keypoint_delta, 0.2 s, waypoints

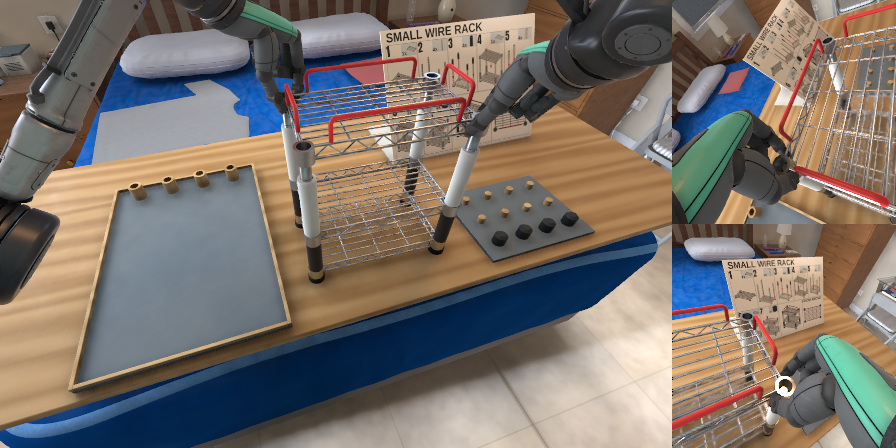R 187 218 387, -37 90 24, 51 -2 86, 9, tips 15 30 124, 15 63 125, 7 45 63, -10 43 56, -22 41 51. L -73 216 454, 10 99 -6, -52 1 -86, 10, tips 15 -29 124, 15 -62 125, 6 -45 63, -11 -43 56, -22 -42 51. Base. Head 6 39. Camera 680, -1 73 68, 100 1 0

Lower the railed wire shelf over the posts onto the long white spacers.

R500503500504500508495500492t504519494i503481493m500500500r500500500l500500500 L500504499505499509495499493t500482494i503517494m500500500r500501500l501500500 B500500500
